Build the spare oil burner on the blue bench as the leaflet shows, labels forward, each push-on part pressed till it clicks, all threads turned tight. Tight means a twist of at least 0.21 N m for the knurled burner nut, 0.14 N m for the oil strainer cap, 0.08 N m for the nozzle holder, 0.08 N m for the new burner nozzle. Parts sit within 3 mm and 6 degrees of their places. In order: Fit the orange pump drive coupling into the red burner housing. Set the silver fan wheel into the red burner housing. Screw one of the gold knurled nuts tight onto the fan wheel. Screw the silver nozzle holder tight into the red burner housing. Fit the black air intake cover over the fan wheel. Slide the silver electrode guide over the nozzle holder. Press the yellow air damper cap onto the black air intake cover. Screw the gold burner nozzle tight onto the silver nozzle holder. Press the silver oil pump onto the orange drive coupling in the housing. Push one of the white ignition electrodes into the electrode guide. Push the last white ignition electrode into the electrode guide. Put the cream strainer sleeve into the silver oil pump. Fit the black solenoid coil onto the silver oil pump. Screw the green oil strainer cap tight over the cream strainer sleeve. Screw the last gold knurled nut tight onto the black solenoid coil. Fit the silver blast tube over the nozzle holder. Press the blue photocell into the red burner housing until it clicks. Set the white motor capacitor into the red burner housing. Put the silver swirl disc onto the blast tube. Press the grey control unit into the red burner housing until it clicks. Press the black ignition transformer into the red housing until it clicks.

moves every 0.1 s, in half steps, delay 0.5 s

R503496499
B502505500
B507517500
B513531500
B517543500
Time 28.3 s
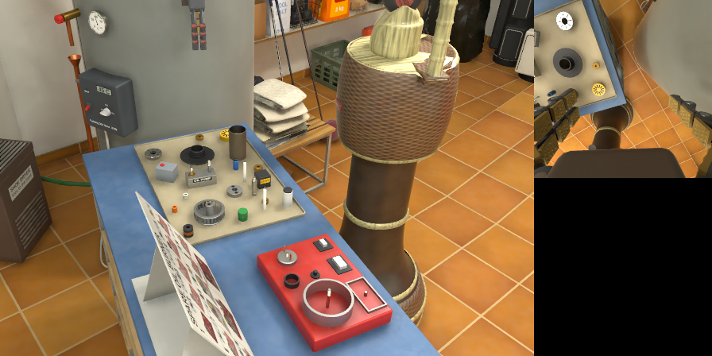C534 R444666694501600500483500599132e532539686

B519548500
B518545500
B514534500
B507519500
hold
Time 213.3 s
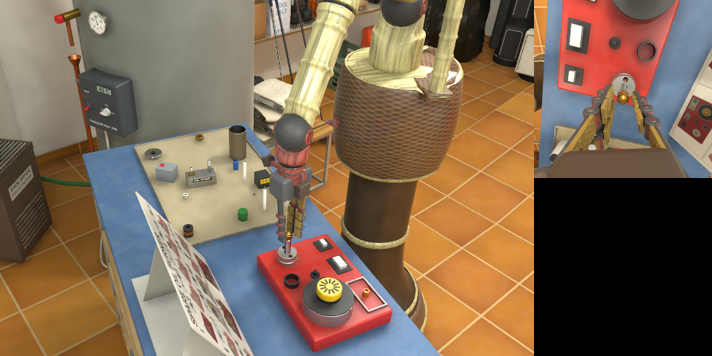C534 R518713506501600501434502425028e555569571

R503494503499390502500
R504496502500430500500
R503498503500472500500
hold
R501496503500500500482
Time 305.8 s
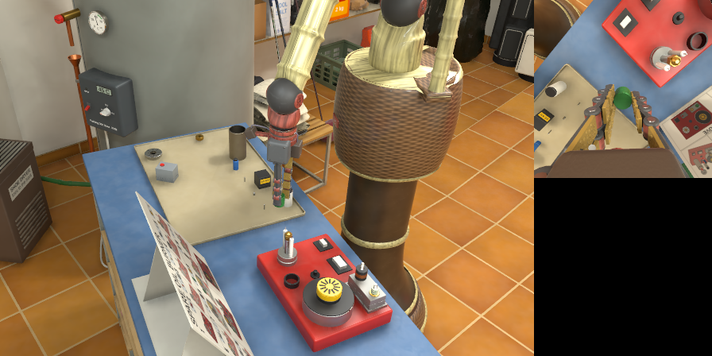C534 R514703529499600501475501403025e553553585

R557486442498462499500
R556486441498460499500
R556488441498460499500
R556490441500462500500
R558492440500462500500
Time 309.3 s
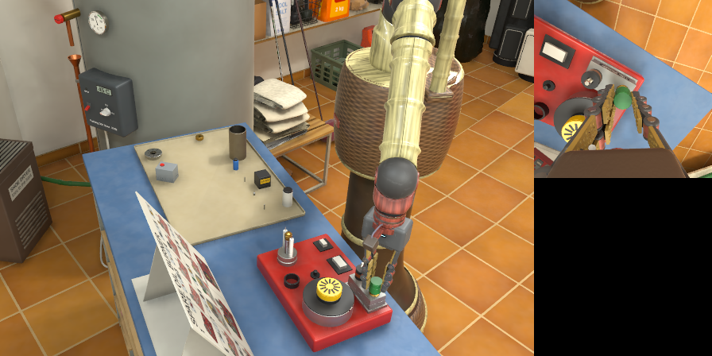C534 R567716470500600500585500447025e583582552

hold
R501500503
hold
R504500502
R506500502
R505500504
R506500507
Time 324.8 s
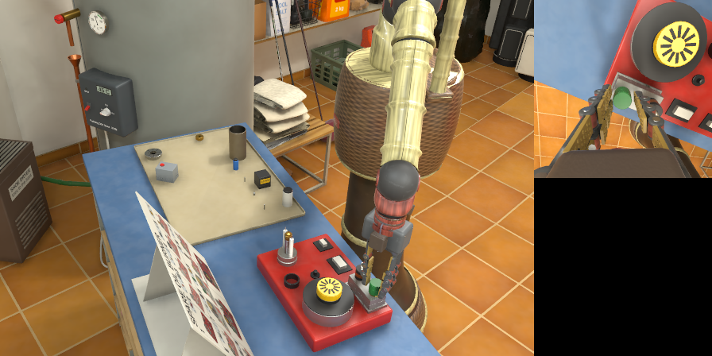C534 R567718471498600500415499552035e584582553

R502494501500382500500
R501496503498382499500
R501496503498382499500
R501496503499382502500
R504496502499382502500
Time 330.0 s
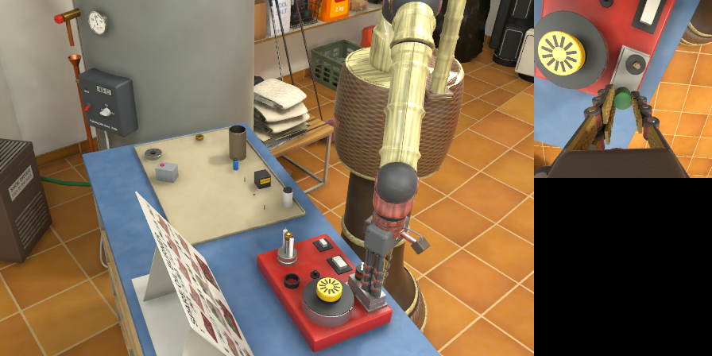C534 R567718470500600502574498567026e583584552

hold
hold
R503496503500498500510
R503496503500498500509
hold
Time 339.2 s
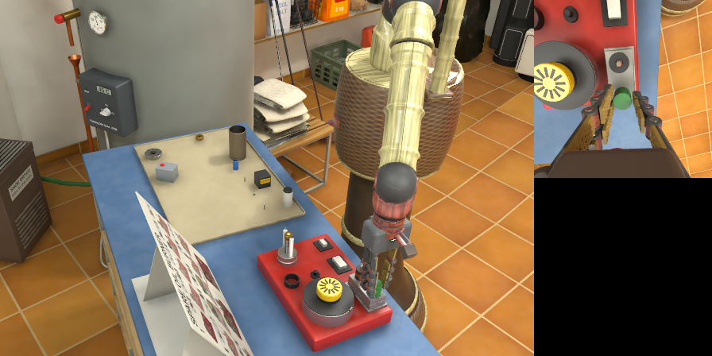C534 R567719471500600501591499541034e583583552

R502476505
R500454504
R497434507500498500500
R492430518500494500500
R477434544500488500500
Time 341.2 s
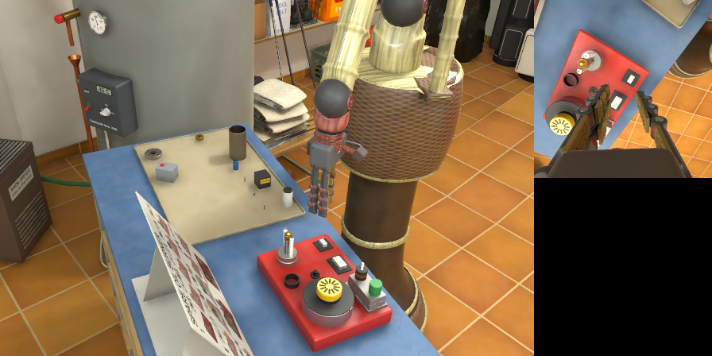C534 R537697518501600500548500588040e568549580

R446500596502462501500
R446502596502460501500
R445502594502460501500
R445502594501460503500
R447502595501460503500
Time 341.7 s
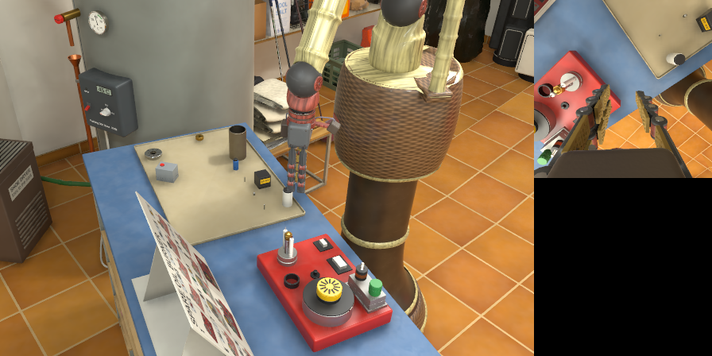C534 R523697542500600500515500599040e560544592

R447504595502460501500
R445504594502460501500
R445504594502460501500
R447506595501460503500
R447506595501460503500
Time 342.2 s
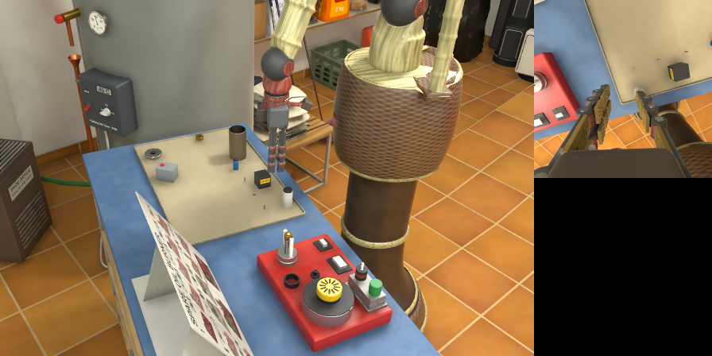C534 R508699565500600499480501598040e552541604

R447506595502460501500
R445506594502460501500
R445510594502460501500
R445510594501462503500
R445510592501462503500
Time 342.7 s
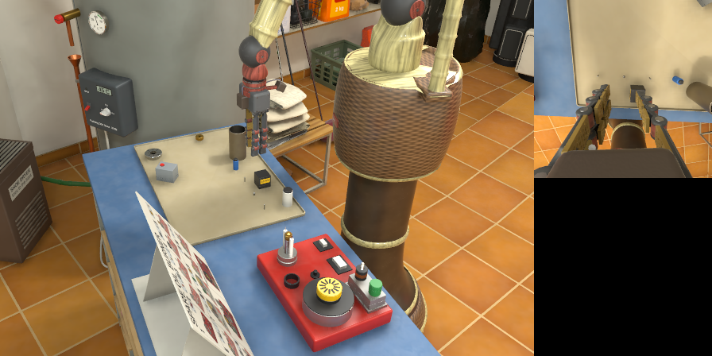C534 R494701589500600499447501585040e543542616

R445510592501460503500
R445510594502460501500
R445512594502460501500
R445514594502460501500
R445516592501460503500
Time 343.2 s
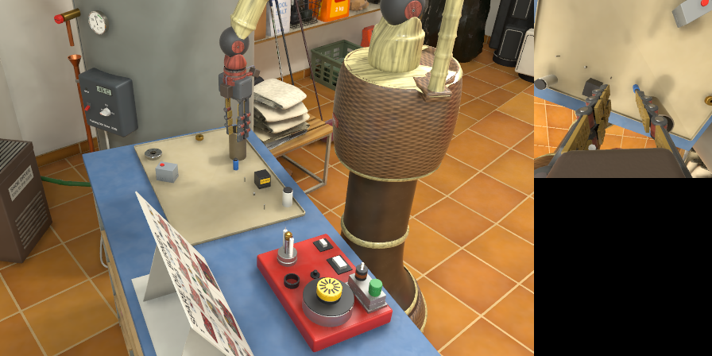C534 R479703612501600499421501562040e533545629

R445518592501460503500
R445520592502462501500
R445524594502462501500
R445530594501464503500
R450542585501470503500
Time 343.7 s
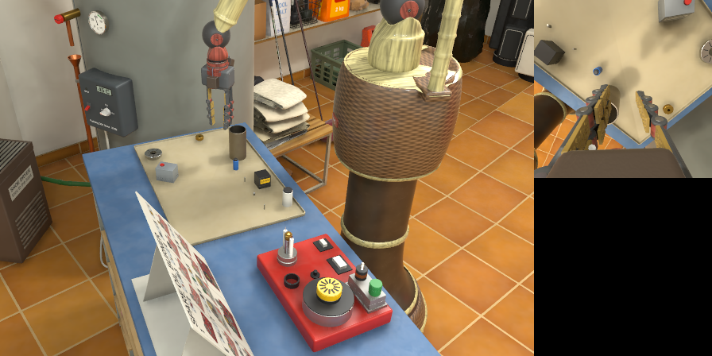C534 R465707636501600499405501530040e524550642

R456550573501478503500
R473562547502488501500
R489568521502494501500
R499560502
R502544496
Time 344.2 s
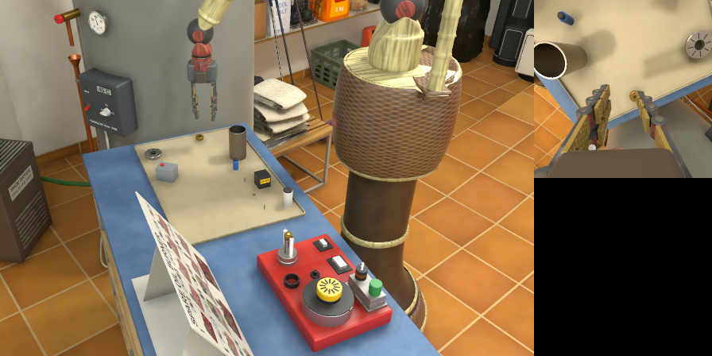C534 R451715659501600499400501498040e515560655

R502520496
R503506497
hold
hold
hold
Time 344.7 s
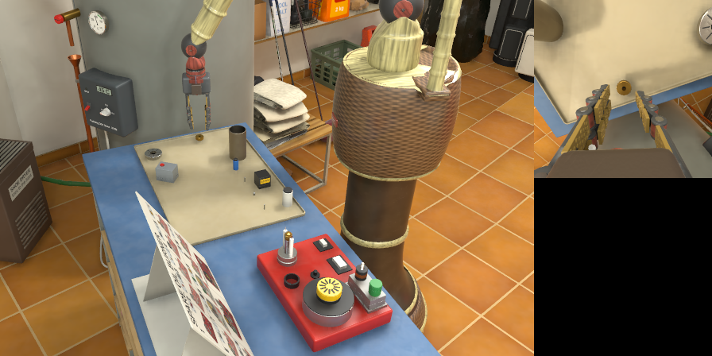C534 R445730668501600500401501489040e507575662

hold
hold
R502498494
hold
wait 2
R502514501
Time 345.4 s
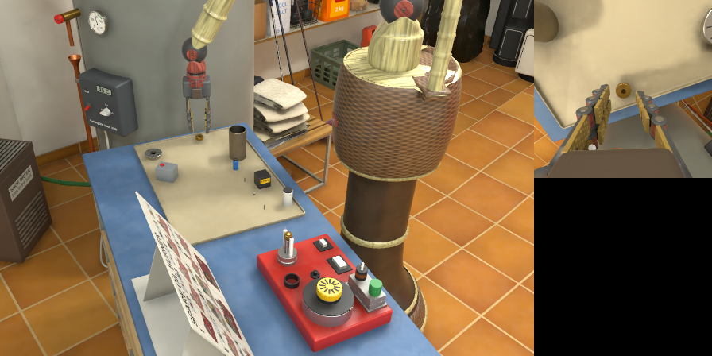C534 R445732667501600500401501489040e506577662

R502532501
R504538500
R500528500
R503512499
hold
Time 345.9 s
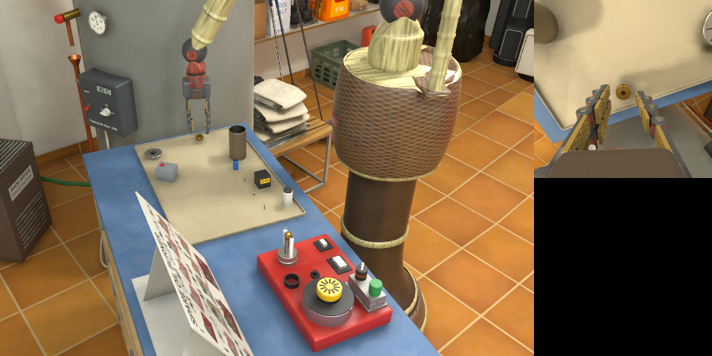C534 R445733667501600500401501489040e506577661

hold
R503496499500500500476
hold
Re487502499
hold
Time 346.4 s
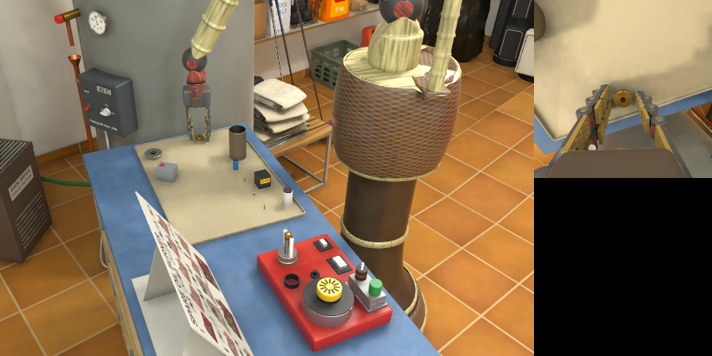C534 R445740667501600500401501489040e504583662

hold
hold
hold
hold
hold
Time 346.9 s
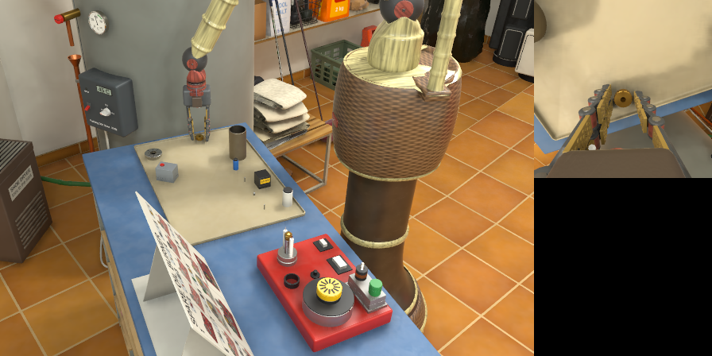C534 R445740667501600500401501489032e503583662

hold
hold
hold
R502474501
R502450501
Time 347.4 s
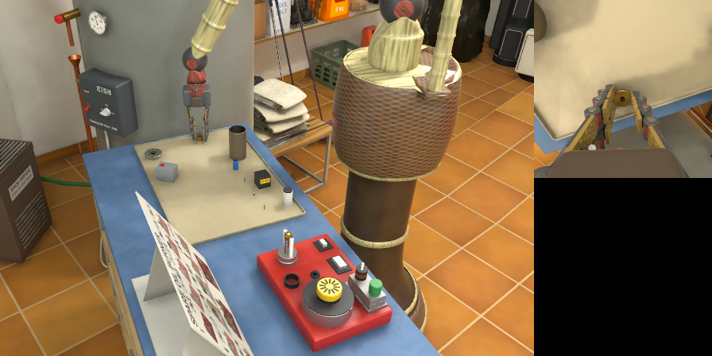C534 R445740667501600500401501489025e503583662

R503422499
R508410492500498500500
R517410475500492500500
R532422451500486500500
R547440426501478498500
R552450414501472498500
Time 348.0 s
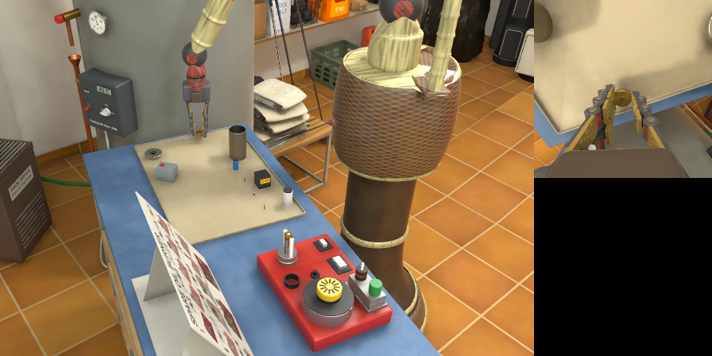C534 R445734667500600500401500489025e504579662

R557460407501466498500
R560466406500464500500
R562472405498462499500
R562474405498462499500
R562476405499462497500
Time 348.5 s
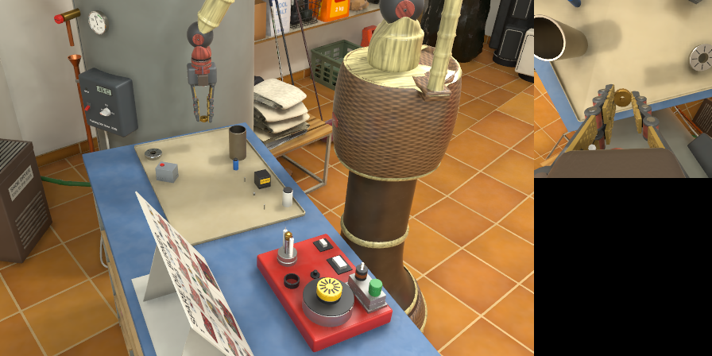C534 R452715656500600500403500478025e513562656

R560476406498462499500
R560478406498460499500
R560480406498460499500
R562482405499462497500
R562482405499462497500
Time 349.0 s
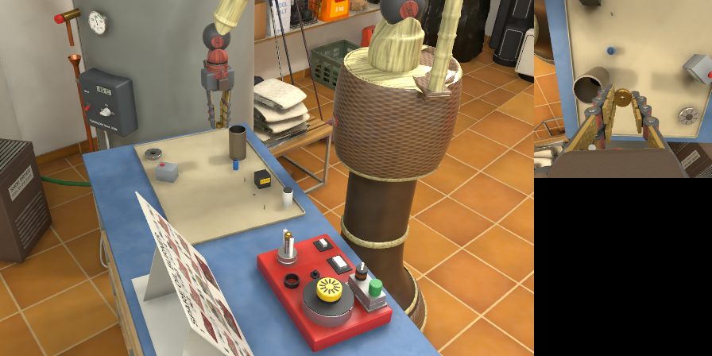C534 R467708632500600501415500448025e523551642

R562482405498462499500
R561482404498462499500
R562484407498462499500
R561484404499462497500
R561486404499462497500
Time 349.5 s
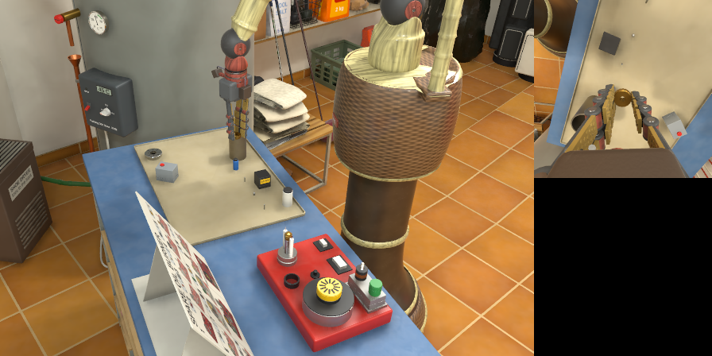C534 R482703607500600501437501422025e533545628

R561486404498462499500
R561488404498462499500
R561488404498460499500
R561488404499460497500
R562488405499462497500
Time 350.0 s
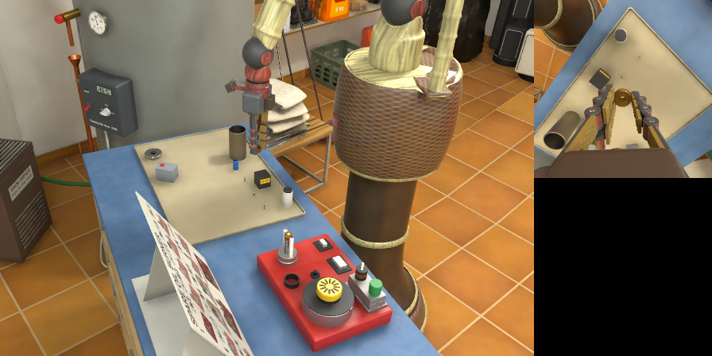C534 R498700583500600502467502406025e544541615

R561488402498462499500
R561490402496462498500
R561492404496462498500
R561492404499462497500
R561490404498462499500
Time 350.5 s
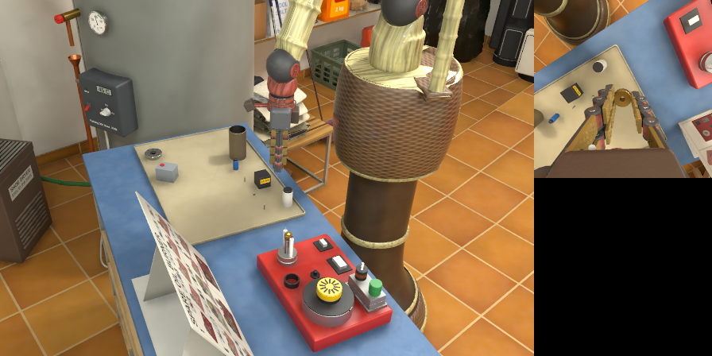C534 R514697558499600502501502400025e554541602

R562492405498462499500
R562494405498462499500
R561496404499462497500
R561496404499462497500
R561500404498462499500
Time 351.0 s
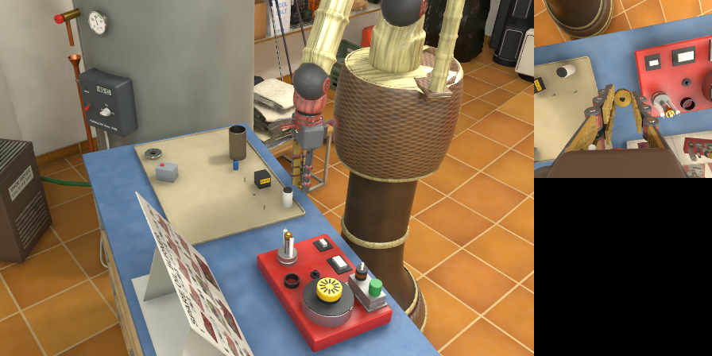C534 R529696533500600502534502406025e563544590

R562502405498462499500
R561506409498466499500
R557510411498470499500
R553518421498476499500
R540532441498486499500
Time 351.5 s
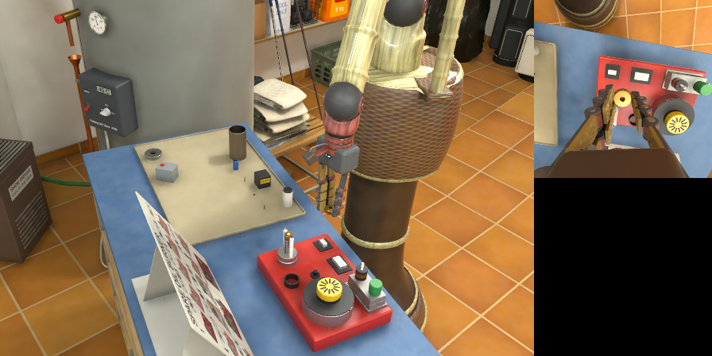C534 R545695508500600502563502422025e571550577

R523542466498494499500
R509544489
R502536501
R500520504497500501500
hold
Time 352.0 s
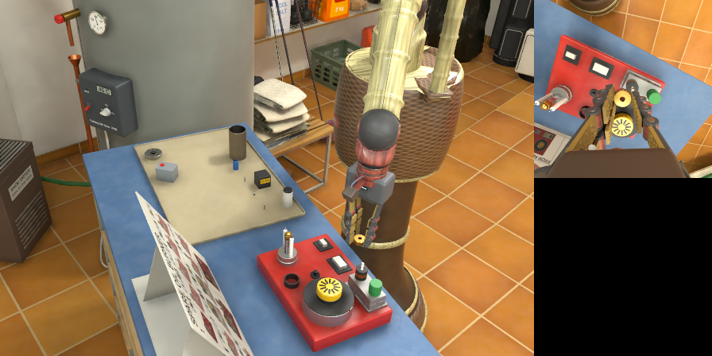C534 R559699485500600502581502442025e579561564

hold
R503496503
hold
hold
R500496504
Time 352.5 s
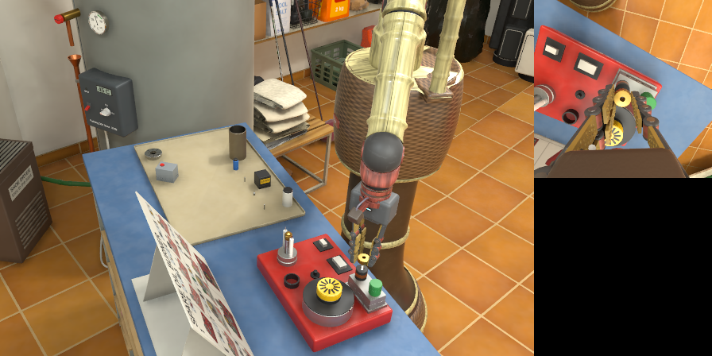C534 R561709482500600501582501443025e580569559

R501496507
hold
R502494505
hold
hold
R501504503
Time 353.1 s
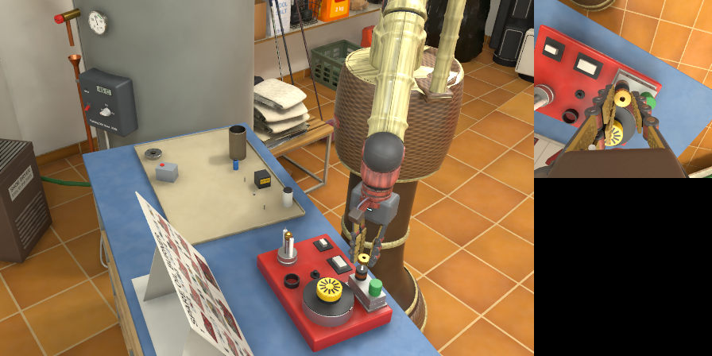C534 R561709482500600501582501443025e580569559

R501512503
R501516503
R501510503
R503506503
R503502503
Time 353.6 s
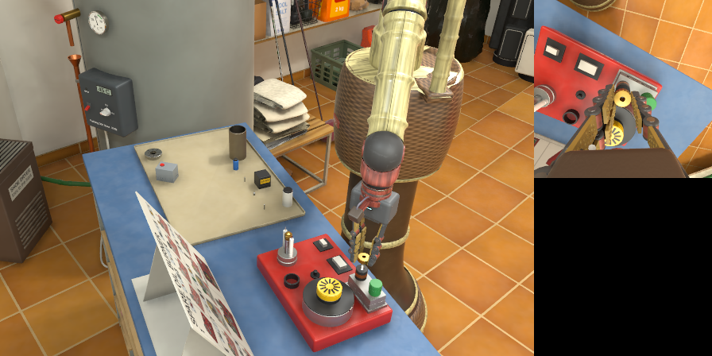C534 R561709483500600501582501443025e580569560

R503502503
R501500503
hold
hold
R501500503500546500500
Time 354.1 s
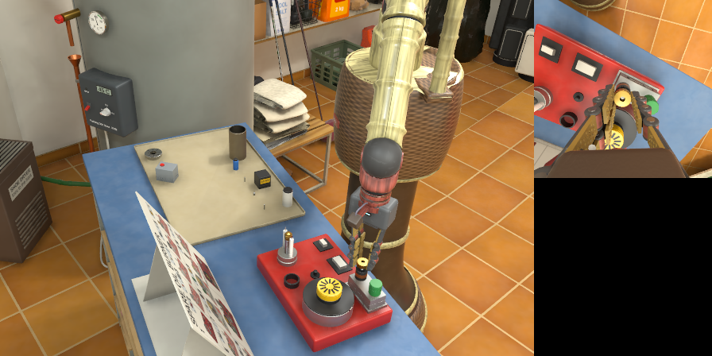C534 R561712483500600501582501443025e580571559

R501500503500592500500
R501500503500614500500
R501500503500616500500
R501500503500618500500
R501500503501618498500
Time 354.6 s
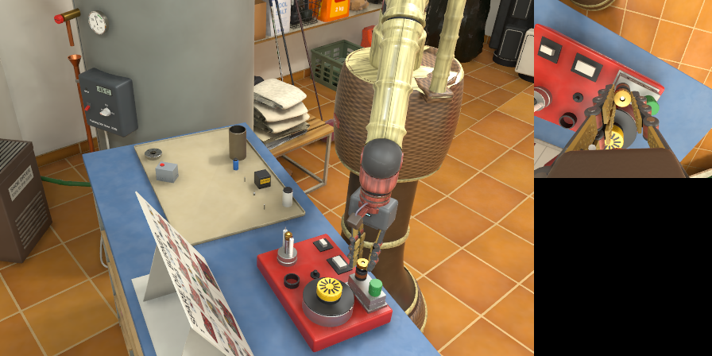C534 R561713483500600501581501442025e580572558

R501500503501618498500
R501500503500618500500
R501500503500618500500
R501500503500616500500
R501500503500616500500
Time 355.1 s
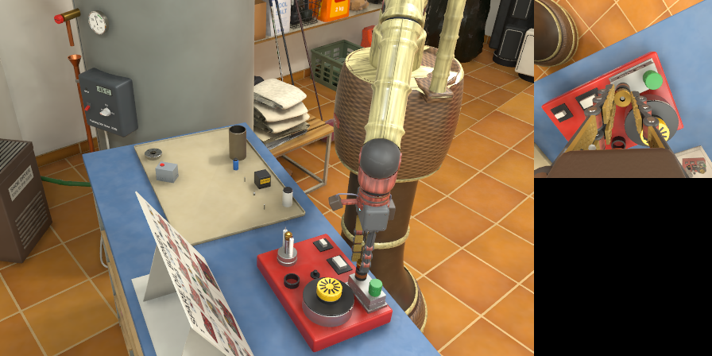C534 R561713483501600501496501400025e579572558

R501500503500618500500
R501500503500618500500
R501500503500618500500
R501500503498618499500
R501500503498618499500
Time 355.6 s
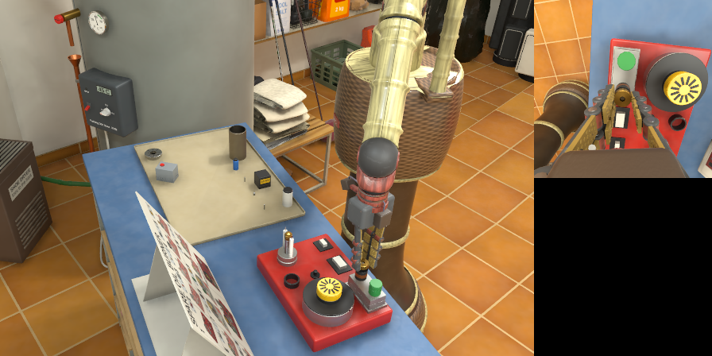C534 R561713483501600500413501451025e579572559

R501500503500618500500
R501500503500618500500
R501500503498616499500
R501500503498616499500
R501500503498618499500
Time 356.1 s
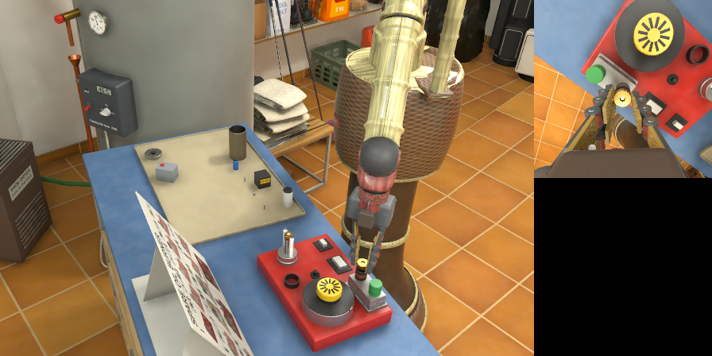C534 R561713483500600499413501550025e579571559

R501500503498618499500
R501500503500618500500
R501500503500618500500
R501500503500618500500
R501500503500618500500
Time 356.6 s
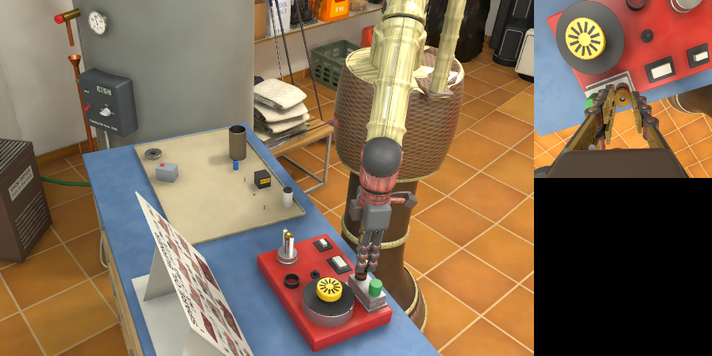C534 R561713483499600499496501600025e580571559

R501500503500618500500
R501500503500610500500
R500500504500572500500
Re498506488
R502498505500506500500
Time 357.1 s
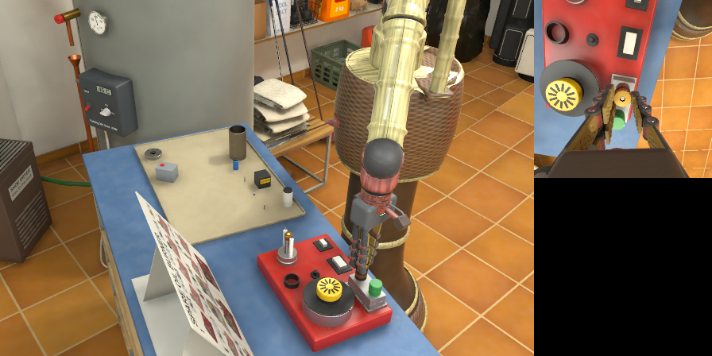C534 R561713483499600501584501555025e580572559

hold
hold
R502500505500500500510
hold
hold
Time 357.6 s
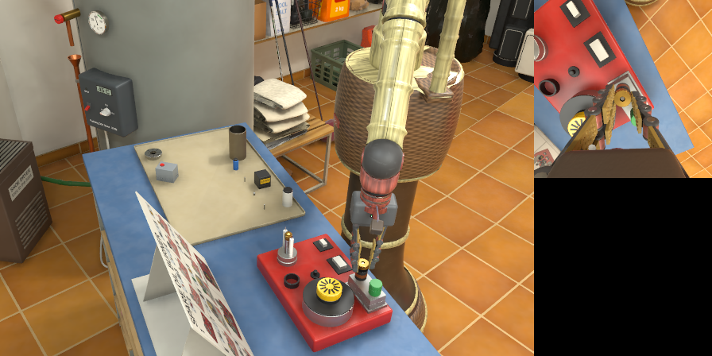C534 R561713483499600501600501496025e580572558

hold
hold
R502494501
R501494503500492500500
R501494503499454502500
R501496503499412502500
